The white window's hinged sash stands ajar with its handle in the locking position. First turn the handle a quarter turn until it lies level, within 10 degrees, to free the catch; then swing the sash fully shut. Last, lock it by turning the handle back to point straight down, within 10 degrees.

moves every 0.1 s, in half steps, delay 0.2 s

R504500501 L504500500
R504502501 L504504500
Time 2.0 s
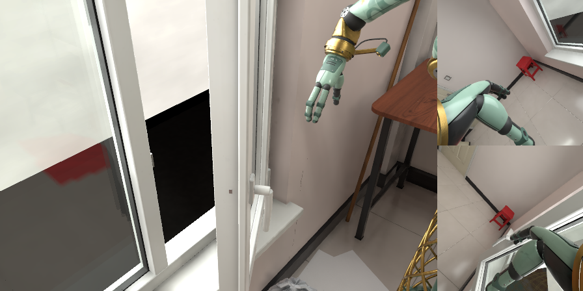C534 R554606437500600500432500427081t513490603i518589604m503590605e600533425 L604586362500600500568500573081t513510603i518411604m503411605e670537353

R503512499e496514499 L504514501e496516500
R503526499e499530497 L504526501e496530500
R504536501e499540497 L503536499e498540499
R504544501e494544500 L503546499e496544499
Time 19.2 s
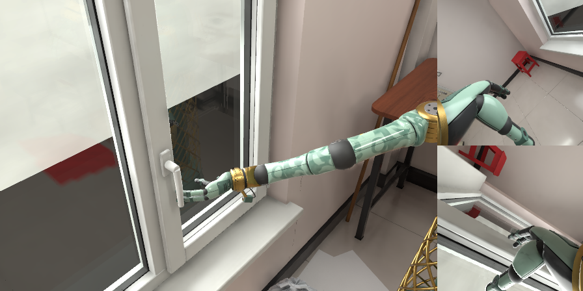C534 R474668446410520540457478413081t513490603i523588605m502582607e567637434 L604626363500600500568500573081t513510603i518411604m503411605e669578351

R511502476i496513493m514524491
R533502487i496512493m513525490
R559498486i498511494m512523490
R585494480m509520491
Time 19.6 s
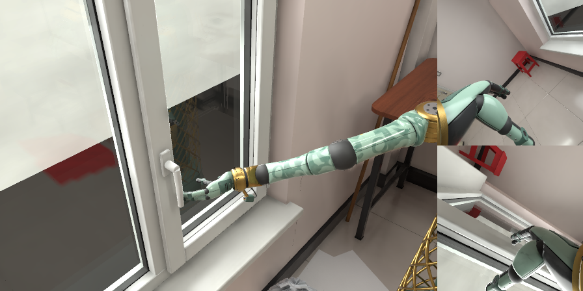C534 R476669446411520540456479413081t513490603i517592603m509589605e567634429 L604626363500600500568500574081t513510603i518411604m503411605e670577351

R599492478i498504498m505511495e529478432
R599496487i498492503m495490504
R582498493i499491504m492484507
R559500493m492485506
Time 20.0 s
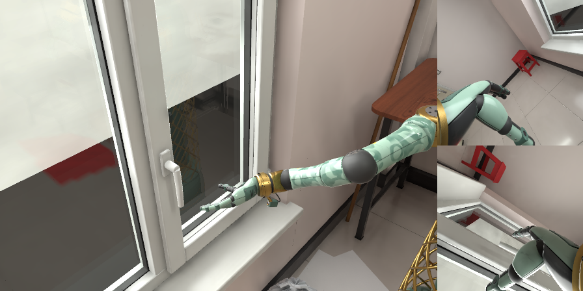C534 R493668438410519539458481411081t513489603i518598600m515608597e572629416 L604627360500600501567500574081t513510603i518411604m503411605e671577352

R531500491i500497501m495491503
R512498492
R505498493
R502498494
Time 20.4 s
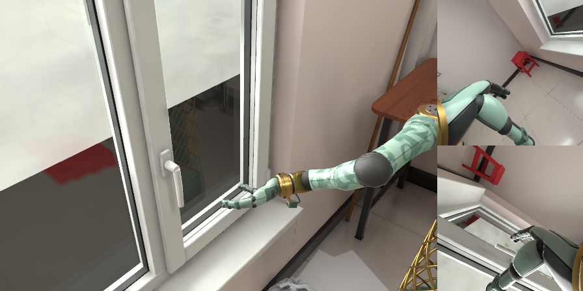C534 R503668438410519539457481412081t513490603i518589604m505591605e576627409 L604626363500600500568500573081t513510603i518411604m503411605e670577353

hold
hold
hold
hold
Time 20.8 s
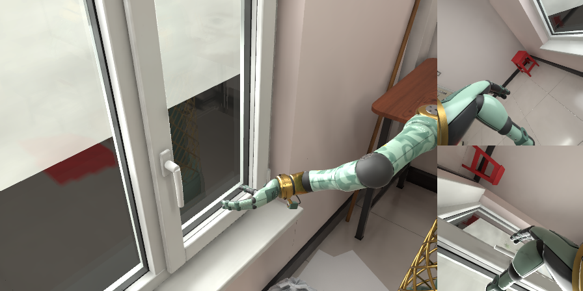C534 R503668437410519539457481412081t513490603i518589604m504590605e577627409 L604626362500600500568500573081t513510603i518411604m503411605e670577353

hold
hold
hold
hold
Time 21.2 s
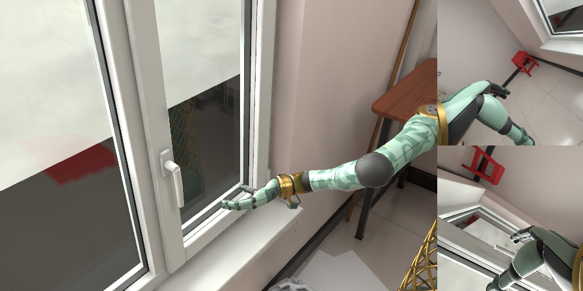C534 R503668437410519540457481412081t513490603i518589604m504590605e577627409 L604626362500600500568500573081t513510603i518411604m503411605e670577353

hold
hold
hold
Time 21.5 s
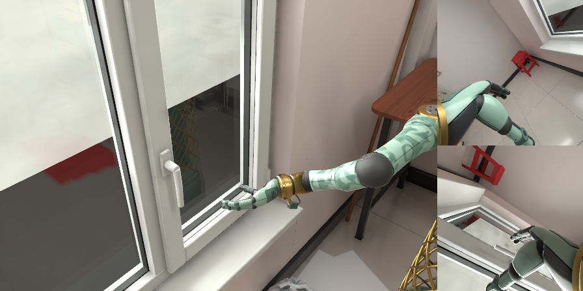C534 R503668437410519539457481412081t513490603i518589604m504590605e577627409 L604626362500600500568500573081t513510603i518411604m503411605e670577353

hold
hold
hold
hold
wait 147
done
